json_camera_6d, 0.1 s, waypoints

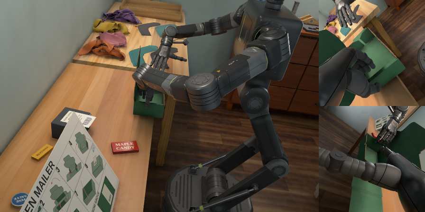R 16 -183 1599, -19 94 28, -15 25 -96, 96, tips 122 1 40, 27 144 97, 4 153 102, -18 145 98, -38 123 85. L -48 -20 1342, -12 80 59, -17 57 -80, 36, tips 15 -22 124, 21 -72 125, 4 -72 126, -12 -73 122, -27 -75 110. Base. Camera 1580, 13 -84 -53
{"right": {"position": [0.016, -0.183, 1.599], "rotation": [0.971, 0.220, -0.095, -0.150, 0.250, -0.956], "gripper": 0.096, "thumb": [0.122, 0.001, 0.040], "index": [0.027, 0.144, 0.097], "middle": [0.004, 0.153, 0.102], "ring": [-0.018, 0.145, 0.098], "little": [-0.038, 0.123, 0.085]}, "left": {"position": [-0.048, -0.020, 1.342], "rotation": [0.978, 0.195, -0.071, -0.172, 0.570, -0.803], "gripper": 0.036, "thumb": [0.015, -0.022, 0.124], "index": [0.021, -0.072, 0.125], "middle": [0.004, -0.072, 0.126], "ring": [-0.012, -0.073, 0.122], "little": [-0.027, -0.075, 0.110]}, "base": [0.000, 0.000, 0.000]}

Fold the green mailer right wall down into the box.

{"right": {"position": [0.016, -0.184, 1.599], "rotation": [0.971, 0.220, -0.095, -0.150, 0.250, -0.957], "gripper": 0.096, "thumb": [0.122, 0.000, 0.039], "index": [0.027, 0.143, 0.097], "middle": [0.004, 0.153, 0.102], "ring": [-0.018, 0.144, 0.098], "little": [-0.038, 0.123, 0.085]}, "left": {"position": [-0.049, -0.017, 1.344], "rotation": [0.979, 0.194, -0.064, -0.166, 0.571, -0.804], "gripper": 0.032, "thumb": [0.015, -0.026, 0.124], "index": [0.021, -0.069, 0.125], "middle": [0.004, -0.068, 0.126], "ring": [-0.012, -0.070, 0.122], "little": [-0.027, -0.073, 0.110]}, "base": [0.000, 0.000, 0.000]}
